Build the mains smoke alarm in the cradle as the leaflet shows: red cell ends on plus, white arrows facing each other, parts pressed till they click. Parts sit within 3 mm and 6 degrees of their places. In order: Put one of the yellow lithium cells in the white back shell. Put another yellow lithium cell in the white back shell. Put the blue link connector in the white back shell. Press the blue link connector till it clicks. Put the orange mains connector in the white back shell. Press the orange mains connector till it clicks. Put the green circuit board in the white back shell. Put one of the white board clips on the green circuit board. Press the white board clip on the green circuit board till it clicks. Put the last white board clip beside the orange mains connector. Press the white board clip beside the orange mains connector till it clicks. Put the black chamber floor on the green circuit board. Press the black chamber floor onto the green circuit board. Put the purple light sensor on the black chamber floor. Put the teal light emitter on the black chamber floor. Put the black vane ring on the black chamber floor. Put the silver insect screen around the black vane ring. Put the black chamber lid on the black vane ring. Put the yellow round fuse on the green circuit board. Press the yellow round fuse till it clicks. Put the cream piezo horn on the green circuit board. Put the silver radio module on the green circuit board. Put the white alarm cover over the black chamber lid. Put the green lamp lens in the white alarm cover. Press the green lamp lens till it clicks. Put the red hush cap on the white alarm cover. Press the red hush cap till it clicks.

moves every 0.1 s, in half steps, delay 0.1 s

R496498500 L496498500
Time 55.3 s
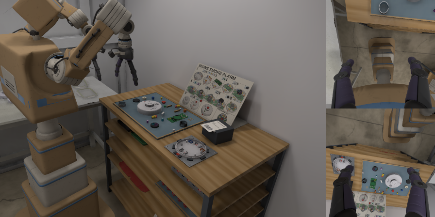C527 R467603523500600500431500572126t500426646i500574647e465529467 L414619575500600500569500428126t500575646i500426647e369537606

R496494499e507502505 L496494500
R496484499e519502507 L496484500e504492501
R496470500e526496510 L498470499e506480502
R496460500e524484511 L498460499e506470502
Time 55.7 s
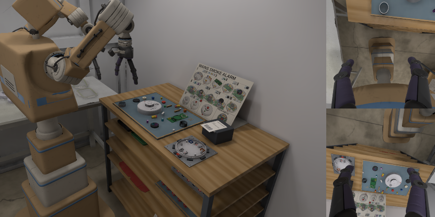C527 R467600522500600500431500572126t500426646i500574647e468529468 L414616575500600500569500428126t500575646i500426647e370534607

R497450501e512468509 L496450499e503462499
R496442500e500456506 L496444500e499456497
R496448500e498456506 L496450500e501460498
R496456500e500460504 L496456500e503464499
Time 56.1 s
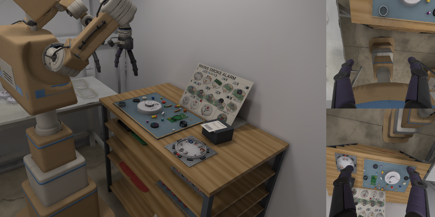C527 R467590522500600500431500572126t500426646i500574647e469523468 L414606575500600500569500428126t500575646i500426647e369528607

R498458499e501460503 L498458499e504464500
R498458499e501460503 L498458499e504464500
R496456500e501458503 L496456499e502462501
R496456500e501458503 L494458500e504462501
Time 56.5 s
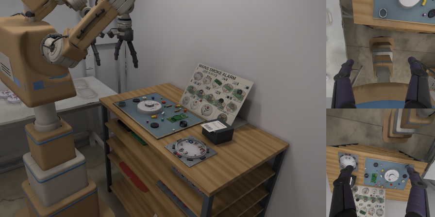C527 R467582522500600500431500572126t500426646i500574647e468514468 L414597575500600500569500428126t500575646i500426647e370519607

R496456500e501458503 L496456500e504462501
R496456500e501458503 L497456501e504462501
R496454500e501458503 L496454500e502462501
R496456499e501460503 L496456500e504464501
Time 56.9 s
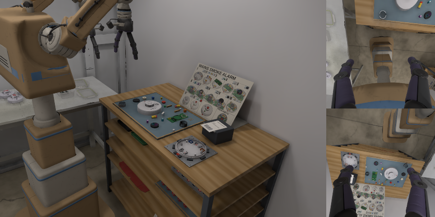C527 R467571522500600500431500572126t500426646i500574647e468502468 L414587575500600500569500428126t500575646i500426647e370509607

R496460500e503462503 L496462500e506466502
R496470500e507466503 L496472499e509474504
L496484499
hold
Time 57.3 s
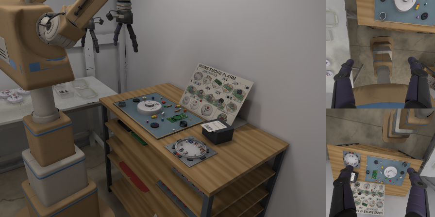C527 R467566523500600500431500572126t500426646i500574647e469495468 L414581575500600500569500428126t500575646i500426647e371503608

R496496499 L496498500
hold
hold
hold
B501499497
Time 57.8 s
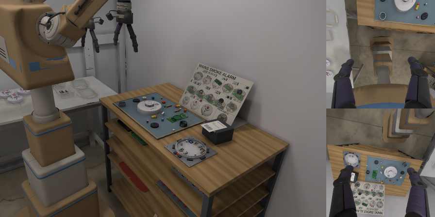C527 R467566522500600500431500572126t500426646i500574647e469495468 L414581575500600500569500428126t500575646i500426647e371503608

B502496491
B503492483
B505488475
B507484466
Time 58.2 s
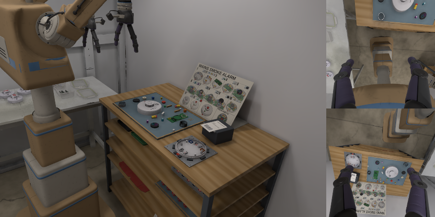C527 R468565519500600500433500574126t500426646i500574647e469496465 L417581573500600499567500426126t500575646i500426647e375503607

B509480459
B510477451
B511474445
B512470438
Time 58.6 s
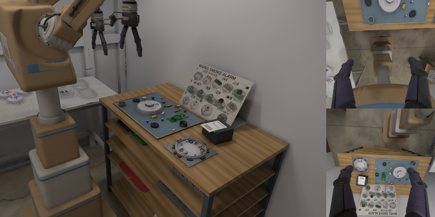C527 R476566500500600500444500583126t500426646i500574647e469496443 L433581561500600500556500417126t500575646i500426647e400503599

B513468434
B513466429
B514464424
B515462421
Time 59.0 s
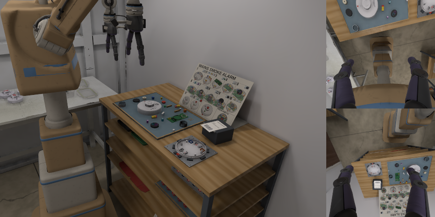C527 R482565471500600500462500592126t500426646i500574647e463496415 L452581539499600500538500408126t500575646i500426647e429503582

B515461420
B515460418
B515460416
B515460418
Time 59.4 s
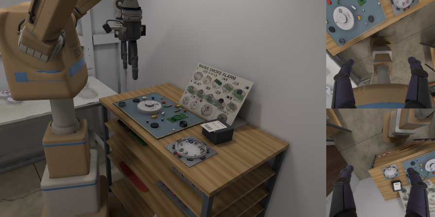C527 R482566435500600500485500599126t500426646i500574647e450496386 L470581508499600500515500401126t500575646i500426647e457503556

B516460418
B515461419
B514464424
B514465427
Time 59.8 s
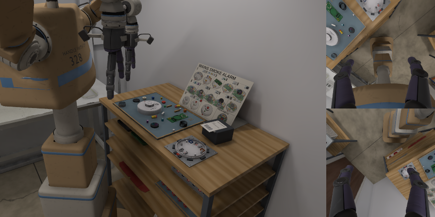C527 R473566400500600500510500600126t500426646i500574647e430495361 L479581475499600500490500400126t500575646i500426647e478503525

B513467430
B512470437
B511472442
B510475449
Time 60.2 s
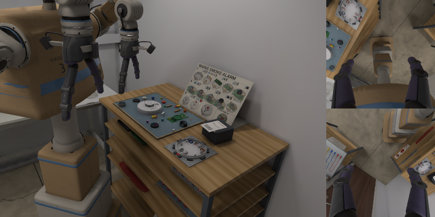C527 R460565377500600500528500596126t500426646i500574647e415495348 L480581449499600500472500404126t500575646i500426647e487503503

B509479456
B508482462
B506486471
B504490479
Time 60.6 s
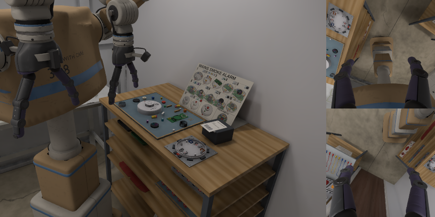C527 R448565361500600500541500591126t500426646i500574647e399495339 L477581429500600500459500409126t500575646i500426647e492503482

B503494487
B502499495
B505510500
B511523501
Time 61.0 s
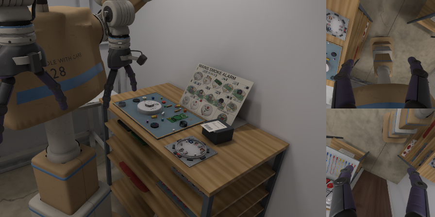C527 R444565356500600500545500589126t500426646i500574647e396495337 L476581424500600500455500411126t500575646i500426647e495503476

B517534501
B518535501
B515528501
B507514500
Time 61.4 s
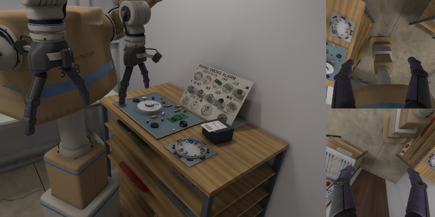C527 R459565367499600500544500590126t500426646i500574647e408495346 L491582434499600500456499410126t500575646i500426647e507503485

hold
hold
hold
hold
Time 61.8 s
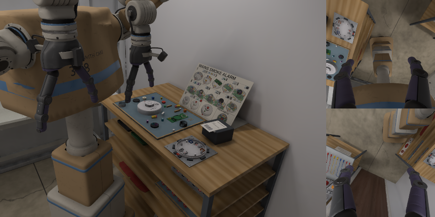C527 R458565366500600500545499590126t500426646i500574647e407496346 L489581434500600500455500411126t500575646i500426647e507503485

hold
hold
hold
hold
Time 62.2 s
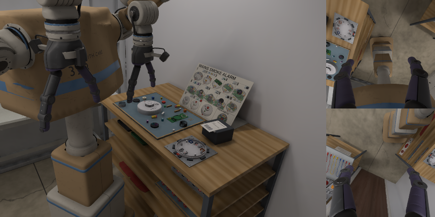C527 R460565367500600500544500590126t500426646i500574647e408495346 L491581435499600500456500410126t500575646i500426647e507503485

hold
hold
L504500506
L509502504496498505500
